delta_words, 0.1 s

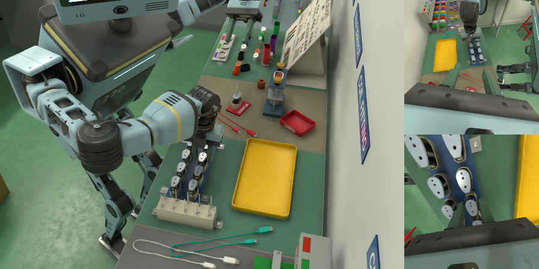R 0 868 850, -1 100 -2, 97 0 -25, 33. L 106 628 1131, -29 61 -74, -84 20 50, 50. Base. Camera 1720, 0 67 74, 100 0 0

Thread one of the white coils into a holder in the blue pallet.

R up 2 tipaway 0 B500500500
